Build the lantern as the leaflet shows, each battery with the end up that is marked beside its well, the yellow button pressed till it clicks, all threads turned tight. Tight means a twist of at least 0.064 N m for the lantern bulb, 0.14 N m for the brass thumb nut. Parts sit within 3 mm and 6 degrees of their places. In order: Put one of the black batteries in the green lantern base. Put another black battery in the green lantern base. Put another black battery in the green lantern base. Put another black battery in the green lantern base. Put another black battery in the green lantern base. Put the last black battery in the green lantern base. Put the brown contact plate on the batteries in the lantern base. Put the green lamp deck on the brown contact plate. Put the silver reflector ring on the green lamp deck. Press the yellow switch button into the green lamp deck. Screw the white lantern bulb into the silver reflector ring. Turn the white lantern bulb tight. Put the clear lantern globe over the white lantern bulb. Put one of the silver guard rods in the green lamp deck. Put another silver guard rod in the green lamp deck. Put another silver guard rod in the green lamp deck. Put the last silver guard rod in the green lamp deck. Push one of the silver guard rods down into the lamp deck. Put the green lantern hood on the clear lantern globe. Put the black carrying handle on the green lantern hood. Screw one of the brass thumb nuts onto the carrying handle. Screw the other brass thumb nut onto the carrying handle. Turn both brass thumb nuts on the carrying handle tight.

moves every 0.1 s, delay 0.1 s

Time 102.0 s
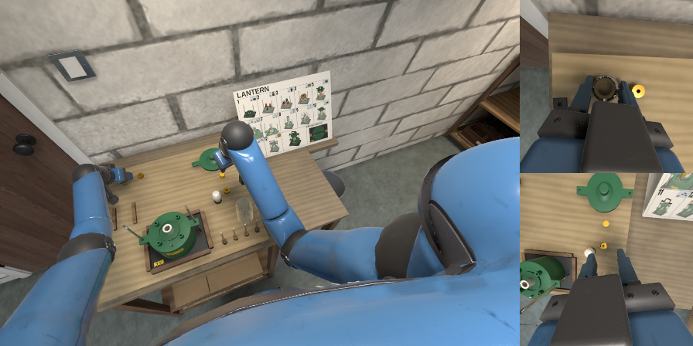C556 R473654362478593531581500558039e524646291 L361695376489585552598500521048e409624281

L502474499499500500500
L506459495498501499500
L513450489496502498500
L524451479492505497500
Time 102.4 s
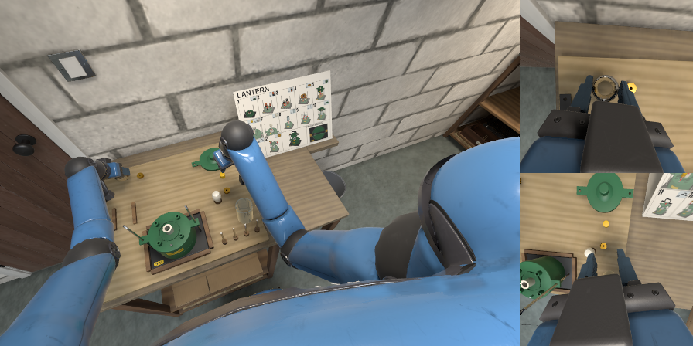C556 R473654361478593531581500558039e524646291 L363685375490585551598499521048e411627278

L535460470489507495500
L542470465490506495500
L546476464492505496500
L549482463494504497500
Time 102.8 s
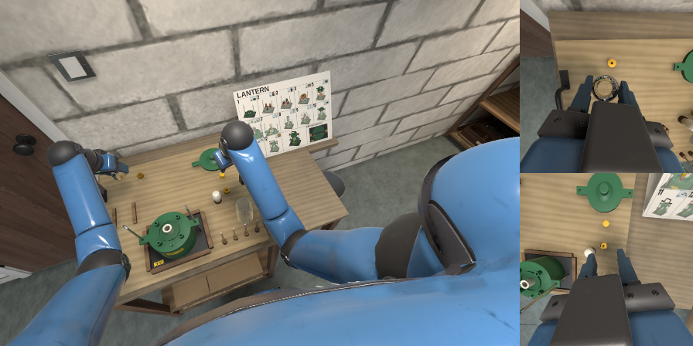C556 R473654362478593531581500558039e524646291 L376666364498591540599497514048e416633273

L550485463
L549488462500502499500
L548489461502503500500
L546490459504504500500
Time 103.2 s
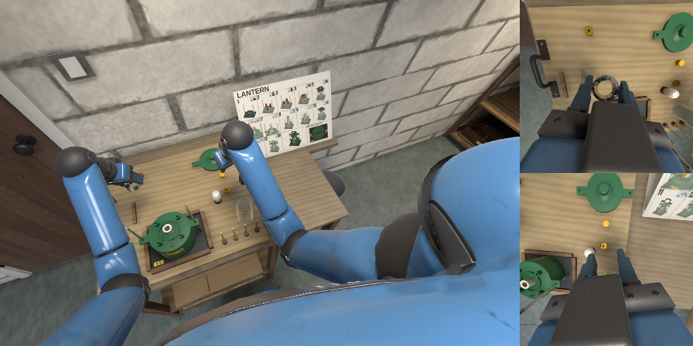C556 R473654361478593531581500558039e524646291 L397659347501593537599495510048e426643262

L543492457506504501500
L541495456508505502500
L539498456508506502500
L533506462508505502500
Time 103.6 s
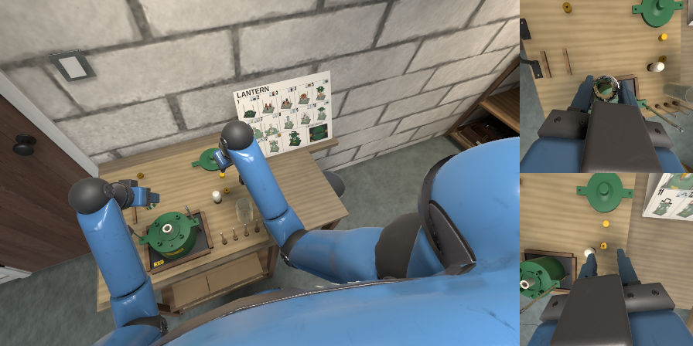C556 R473654361478593531581500558039e524646291 L416656329501589545600497504048e438651242

L526515471506504502500
L516520483504503501500
L506519493
L502511498
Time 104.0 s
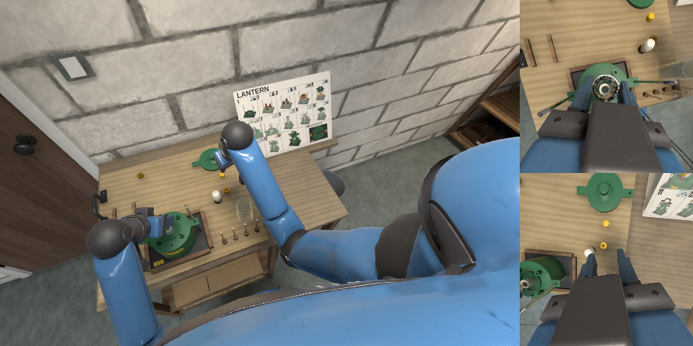C556 R473654362478593531581500558039e524646291 L427661316501585553600500498048e445653220

L500504500
hold
hold
hold
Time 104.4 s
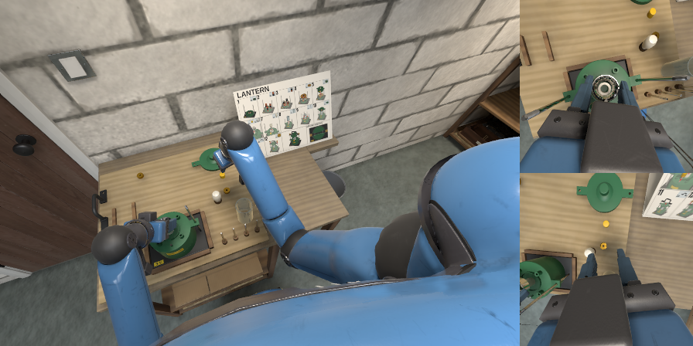C556 R473654361478593531581500558039e524646291 L428664315502585553600500497048e446653217

hold
L500503499
L500506499
L500506499
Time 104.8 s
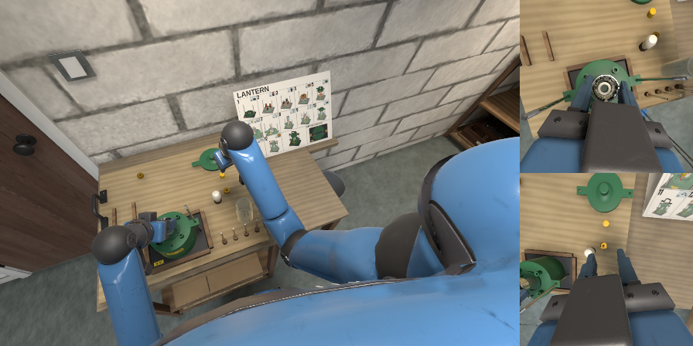C556 R473654362478593531581500558039e524646291 L428665315502585553600500497048e447652216

L500505499501500500500
L500508500
L500511500
L500512500
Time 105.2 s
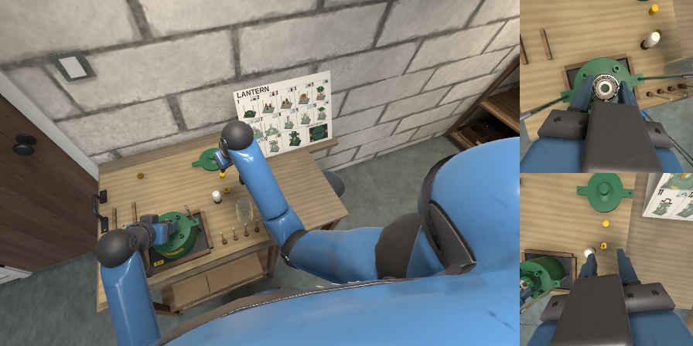C556 R473654362478593531581500558039e524646291 L428667315502584554600500497048e447652215

L500510500
L500506499
hold
hold
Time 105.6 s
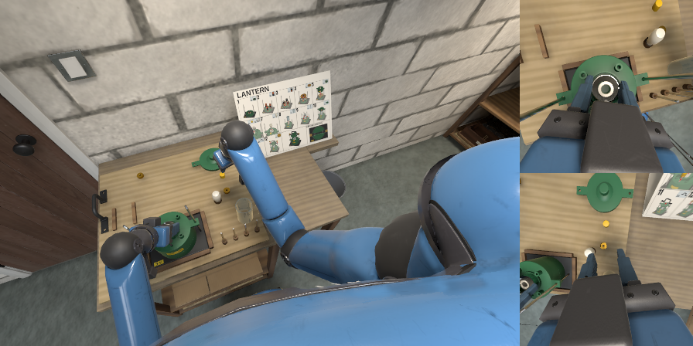C556 R473654362478593531581500558039e524646291 L428671315502584554600500497048e448652213

hold
R500500500500500500503 L500501500500500500510
L500501500500500500506
hold
L500500500
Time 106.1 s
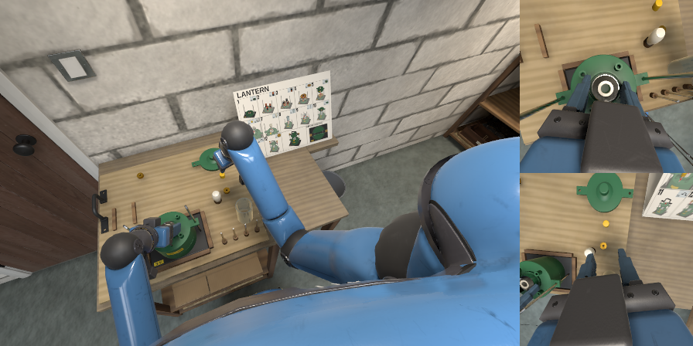C556 R473654362478593531581500558042e524646291 L428672315502584554600500497058e448652212

R498505503499500499500 L500495500
R495514509498500498500 L500487500
R490526516496500497500 L500479500
R487538522493500495500 L500473499499499500500
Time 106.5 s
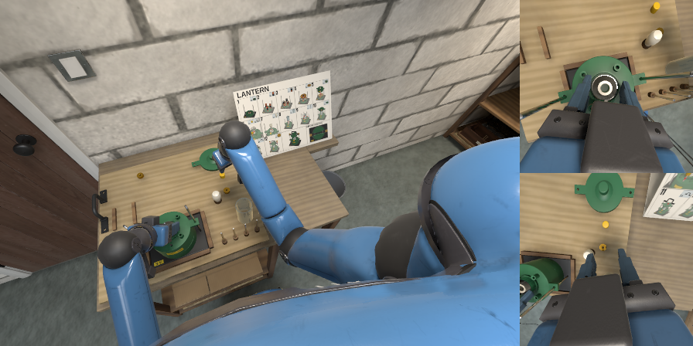C556 R470660366480594528581500558042e523645293 L428666315502584554600500497054e447652215

R486545523490500493500 L501478494497497499500
R486545521488500491500 L501490487496493497500
R487542519487501491500 L498502478494489495500
R487535518489501492500 L488514467491484493500
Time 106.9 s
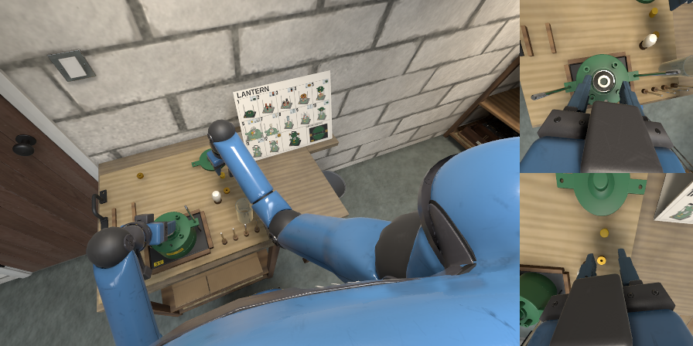C556 R465678374491599513582500558042e517640301 L428661311500587550600497505054e446653216

R488528515491500493500 L476521460489480492500
R492520509494500496500 L465522459488478492500
R496513505497500498500 L457520460488478494500
R498506502 L452518461489479495500
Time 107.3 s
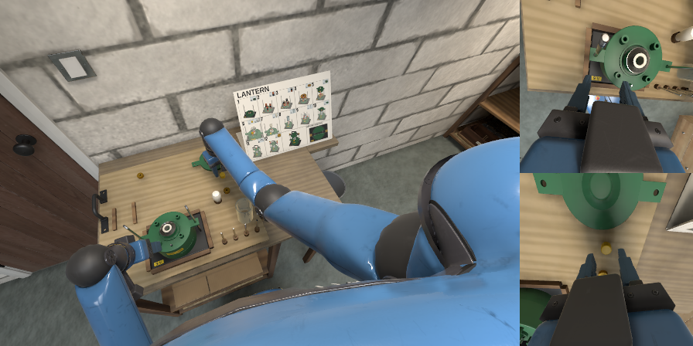C556 R461690380500600500582500557042e508627315 L414670292498594533591489540054e452652212

L449517462490479496500
R500500500 L446517463490480497500
L445517464490481499500
L444516465491482500500
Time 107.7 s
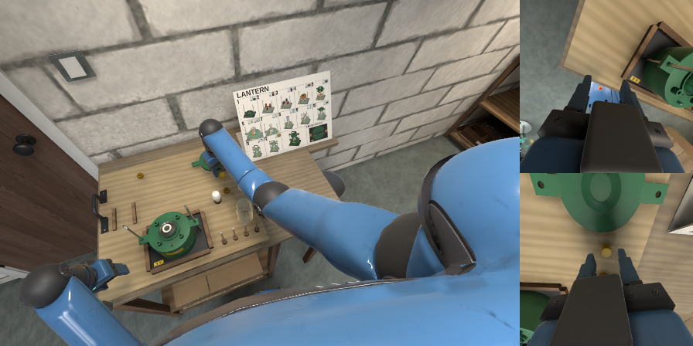C556 R461690380500600500582500557042e507627315 L393677278496598520577490563054e452652217

L445514467492483500500
L450513470493485500500
L458511474494487501500
L469508482495491502500
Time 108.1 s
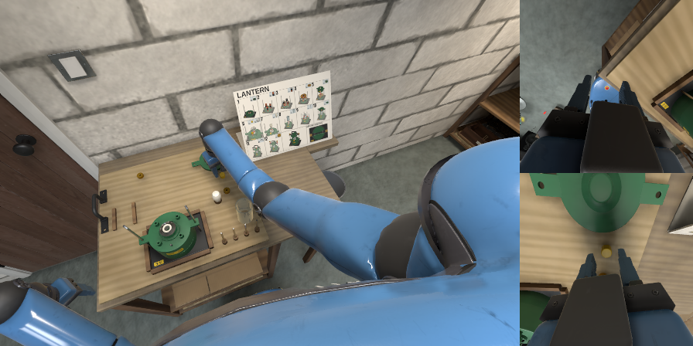C556 R461690380500600500582500557042e508627315 L372683264494599508559497581054e443653225

L480505489497494501500
L490502495498497501500
L497500498
hold
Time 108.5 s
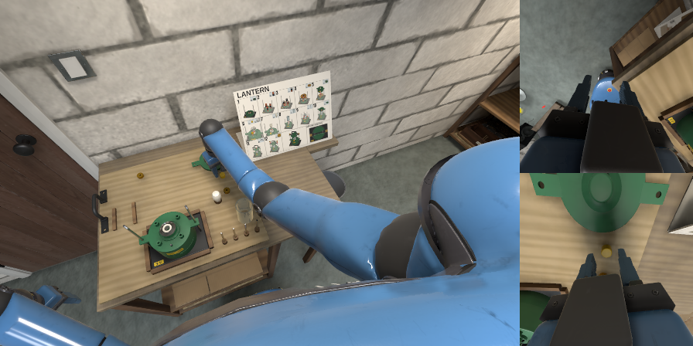C556 R461690380500600500582500557042e508627315 L364685260492600503552501585054e438653227

hold
R500505500
R500512500
R500513500
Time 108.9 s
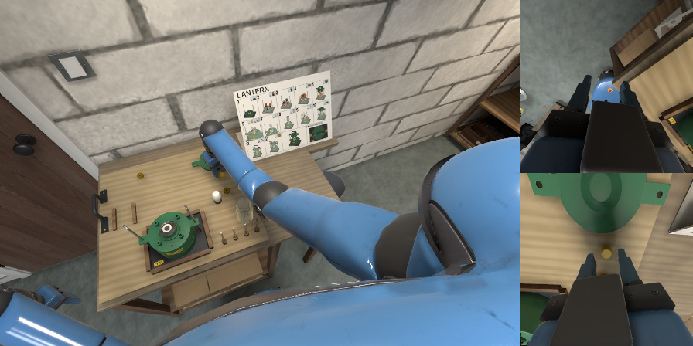C556 R461692380500600500582500557042e507627315 L364685260492600503552501585054e438653227

R500510500
R500509500
R500508500
R500504500
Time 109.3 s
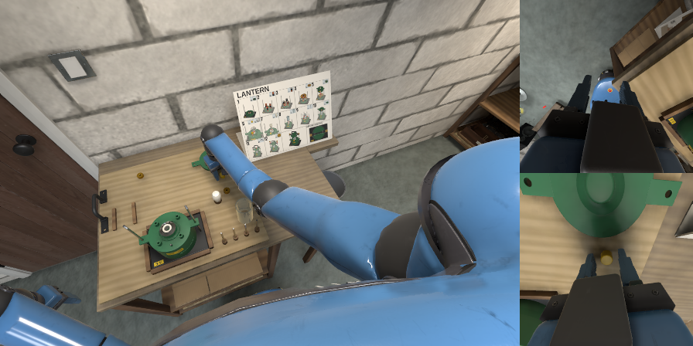C556 R461697380500600500582500557042e507626316 L364685260492600503553502585054e438653227

hold
hold
R500500500500500500473
hold
hold
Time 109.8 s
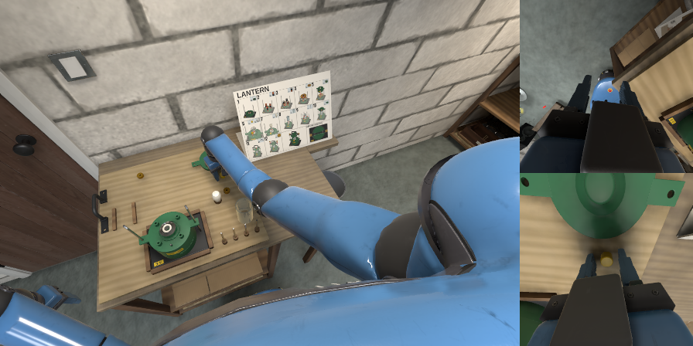C556 R461697380500600500582500557035e507625316 L364685260492600503553502585054e438653227

hold
hold
hold
R501494499500500500494
R501485499
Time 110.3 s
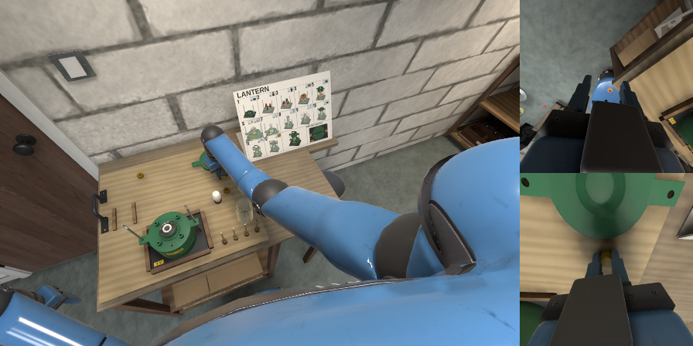C556 R461697380500600500582500557021e507625316 L364685260492600503553502585054e438653227

R500481500
R500481500
R500486500
hold
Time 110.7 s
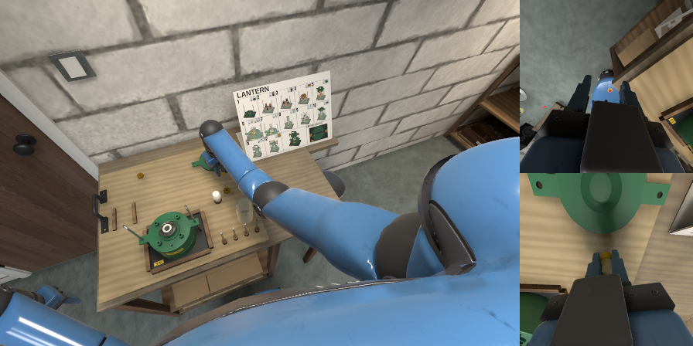C556 R461689380500600500582500557020e507627315 L364685260492600503553502585054e438653227

hold
hold
B497497500
B488491500
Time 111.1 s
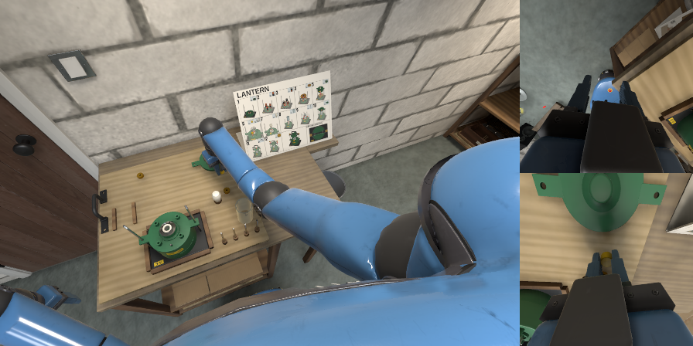C556 R461689380500600500582500557020e508627315 L364685260492600503553502585054e439653227

B476484500
B467479500
B465478500
B469481500
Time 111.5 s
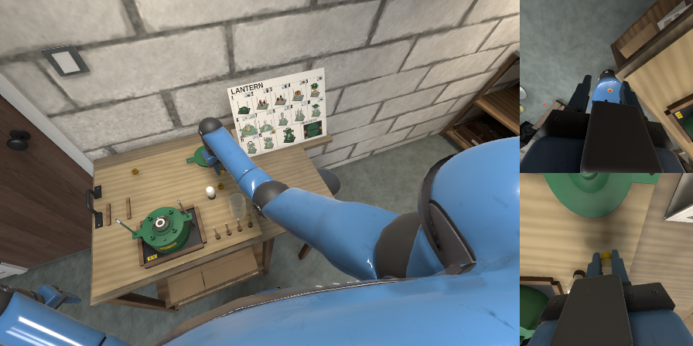C556 R461689379501600500582500557020e509626314 L365686259492600503552502585054e439653226

B480487500
hold
hold
hold
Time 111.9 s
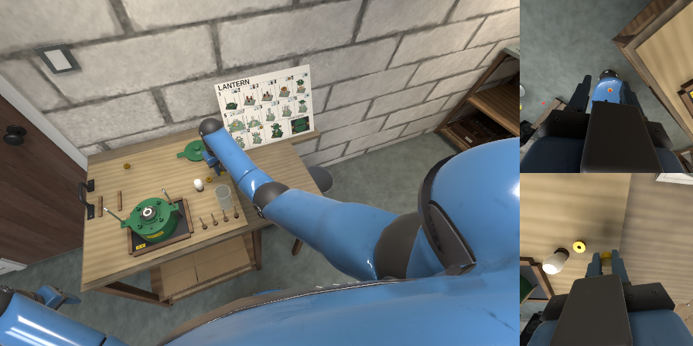C556 R460688381499600501582500557020e505627317 L363685261491600504553501585054e436653229

hold
hold
hold
hold
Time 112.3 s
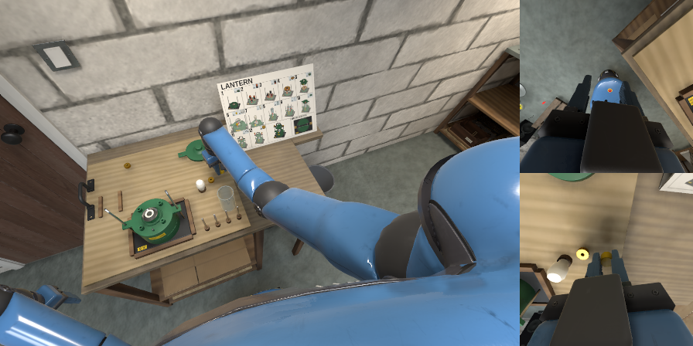C556 R461689380500600500582500557020e508626314 L365686259492600503552502585054e439653226

hold
hold
hold
R493492494500500499500
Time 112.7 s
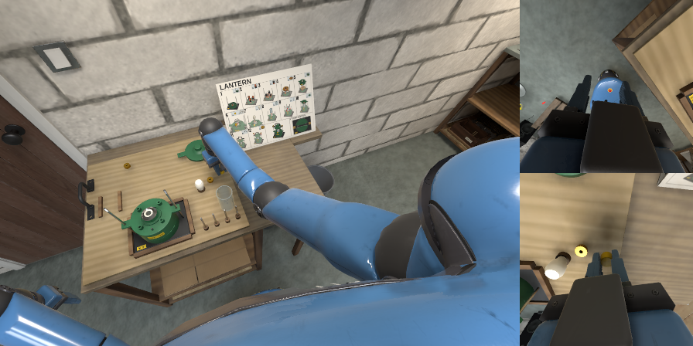C556 R461689380500600500582500557020e508627315 L365686259492600503553502585054e439653227

R485484486499500499500
R474478479498500498500
R465475473497500497500
R459475469498501497500
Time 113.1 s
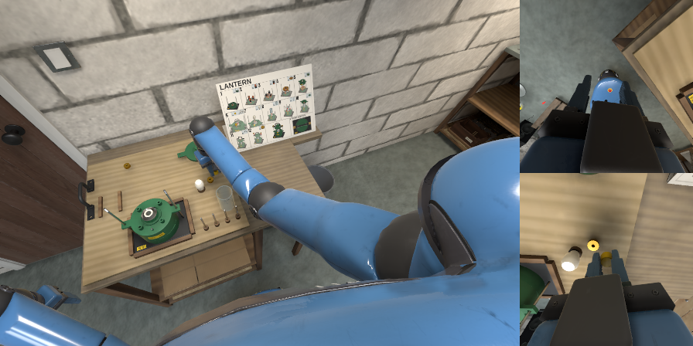C556 R454683375502600499582499557020e503625314 L364685260492600503552502585054e438653227

R457477467498502498500
R457479466
R457480465499502499500
R458481463500503500500
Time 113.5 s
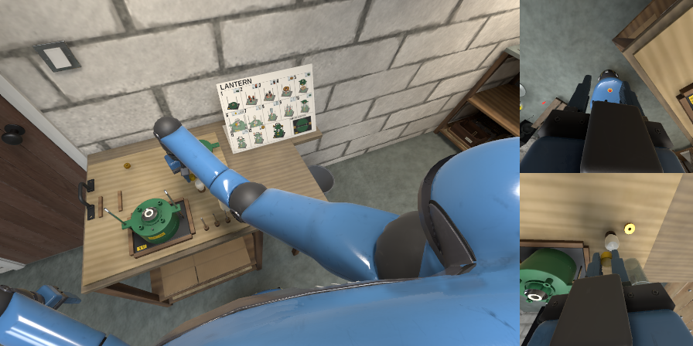C556 R433672359505600496583498556020e489618308 L364686260492600503552502585054e438653227

R460483461
R466485457500502501500
R472486452501503501500
R484490447502504502500
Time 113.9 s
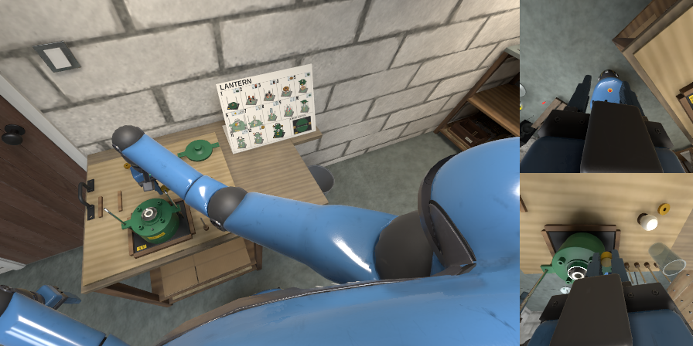C556 R418665343505600496585498553020e482615303 L364685260492600503552502585054e438653227

R495494445502503503500
R502502451501502503500
R504509461501502502500
R502514477
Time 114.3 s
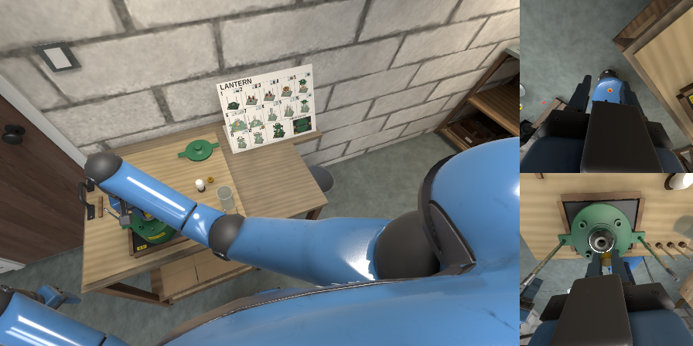C556 R414664319501600500587500548020e485627288 L364685260492600503552501585054e438653227

R501515490
R500510497
hold
hold
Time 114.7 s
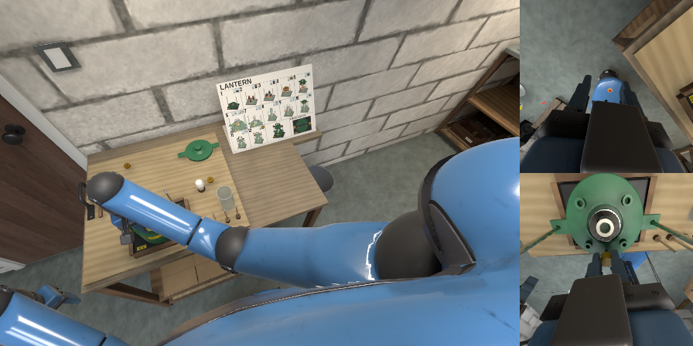C556 R415669314501600500588500548020e487628286 L364685260492600503552502585054e438653227

hold
hold
R500503501500501501500
R500507501
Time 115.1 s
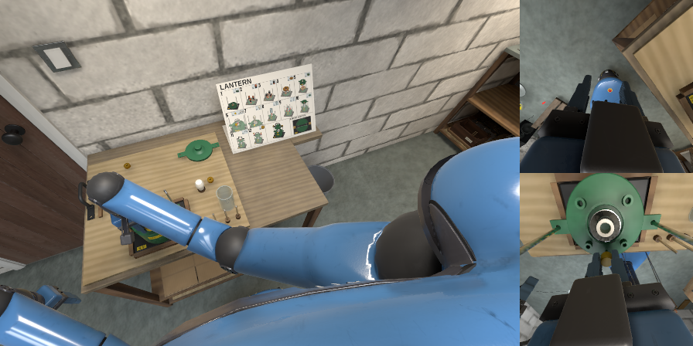C556 R414669314500600500588500548020e487628286 L364685260492600503552502585054e438653227

R500507501
R500506500
R500506500
R500508500
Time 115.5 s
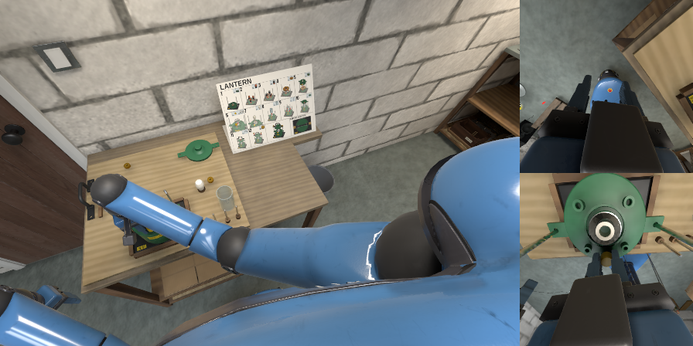C556 R414671314500600500588500547020e487629286 L364685260492600503552502585054e438653227

R500510500
R500507500
R500506500
hold
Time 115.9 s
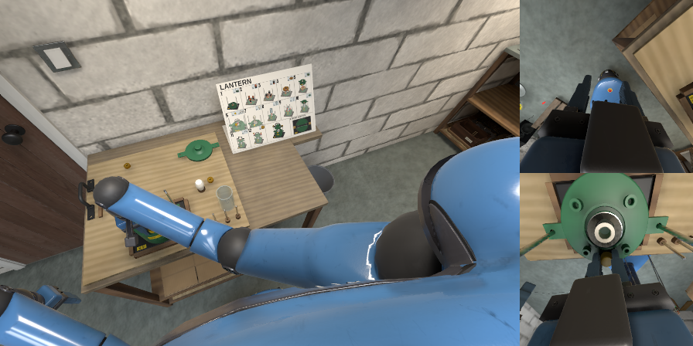C556 R414674314500600500588500547020e488629286 L364685260492600503552501585054e438653227

hold
hold
R500503500
R500500500
R500498500
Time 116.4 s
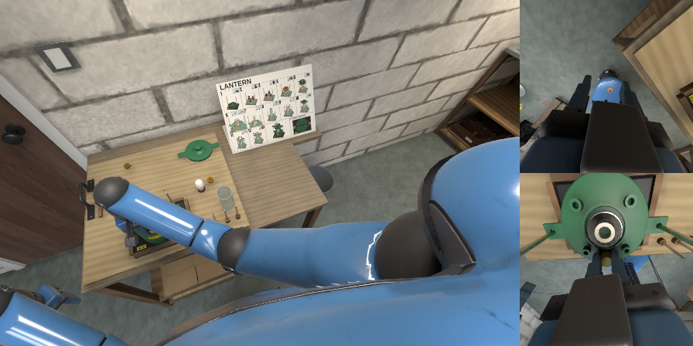C556 R414674314499600500588500547020e488629286 L364685260492600503552501585054e438653227

R500497500
hold
hold
hold
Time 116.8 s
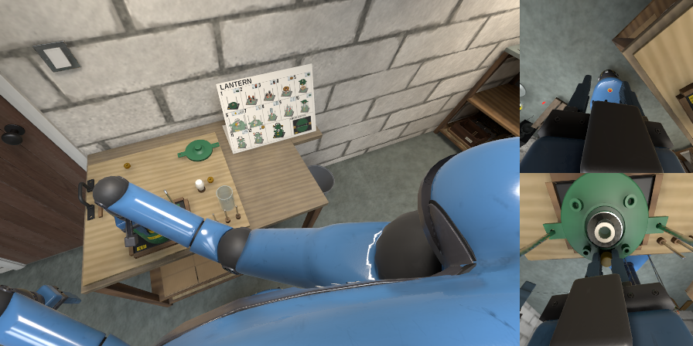C556 R414673314500600500588500547020e488629285 L364685260492600503552502585054e438653227

hold
R500500500
R500502500
hold
hold
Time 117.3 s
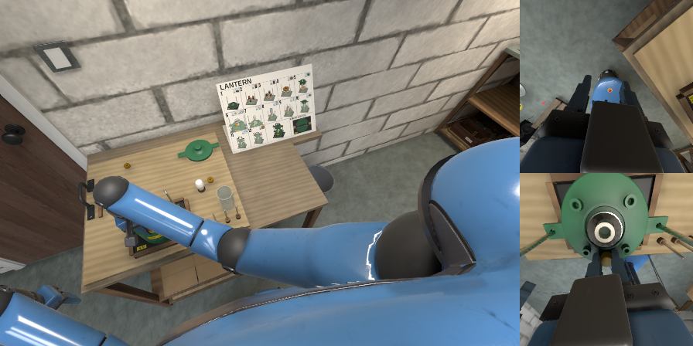C556 R414674314500600500588500547020e488629285 L364685260492600503552502585054e438653227

hold
R500500500500500500510
R500500500500500500509
hold
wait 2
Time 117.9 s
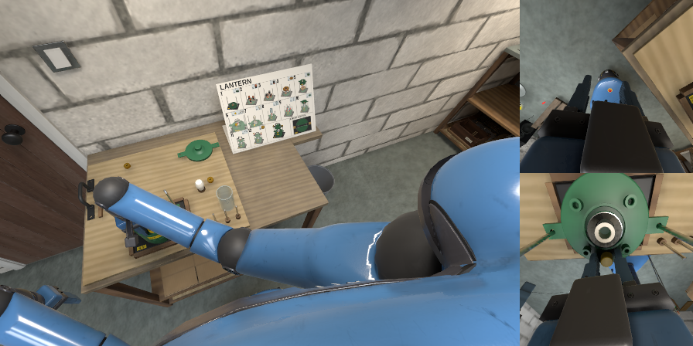C556 R414674314500600500588500547029e488629285 L364685260492600503553502585054e438653227

hold
R500495500
R500487500
R500481501
R500481502
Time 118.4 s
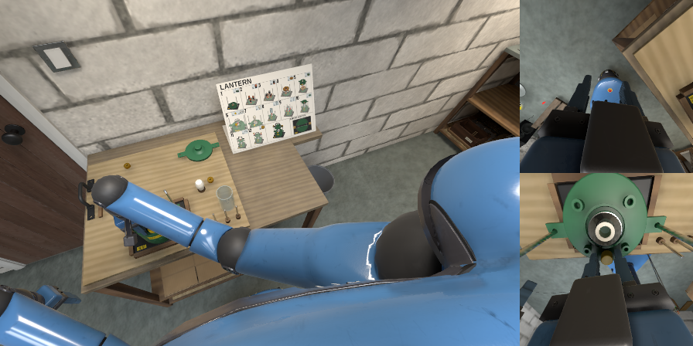C556 R414670314499600500588500547029e487629286 L364685260492600503553502585054e438653227

R500482512
R499484527
R501488542501499501500
R504494555501497501500
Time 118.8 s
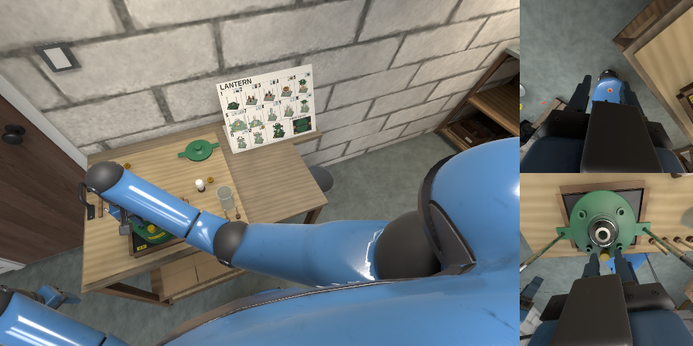C556 R414663323499600500588501547029e485624292 L364685260492600503553501585054e438653227

R511504560500493501500
R519515557500489500500
R529522551501482500500
R539522544501474500500
